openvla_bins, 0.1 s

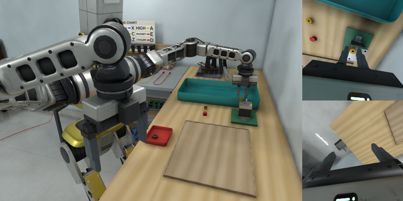R -61 97 441, 3 91 42, 68 -32 65, 110. L 458 -15 1109, 3 91 41, 95 10 -28, 26. Base. Camera 1369, -3 -91 -42

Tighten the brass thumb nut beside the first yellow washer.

128 128 128 128 128 128 255 128 128 128 127 87 109 59 128 128 128
